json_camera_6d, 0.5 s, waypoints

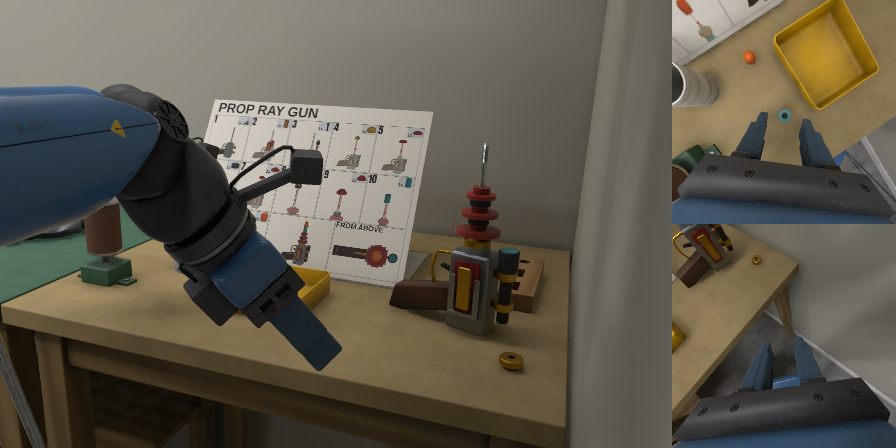R -21 100 528, 53 70 48, 44 26 -86, 31. L -210 52 873, 29 87 40, 43 25 -87, 45. Base. Camera 356, 2 -96 -27
{"right": {"position": [-0.021, 0.100, 0.528], "rotation": [0.721, -0.671, 0.171, 0.442, 0.255, -0.860], "gripper": 0.031}, "left": {"position": [-0.210, 0.052, 0.873], "rotation": [0.854, -0.421, 0.306, 0.433, 0.251, -0.866], "gripper": 0.045}, "base": [0.000, 0.000, 0.000]}

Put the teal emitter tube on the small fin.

{"right": {"position": [-0.022, 0.100, 0.528], "rotation": [0.721, -0.671, 0.171, 0.442, 0.255, -0.860], "gripper": 0.031}, "left": {"position": [-0.199, 0.087, 0.889], "rotation": [0.852, -0.421, 0.310, 0.441, 0.259, -0.860], "gripper": 0.045}, "base": [0.000, 0.000, 0.000]}
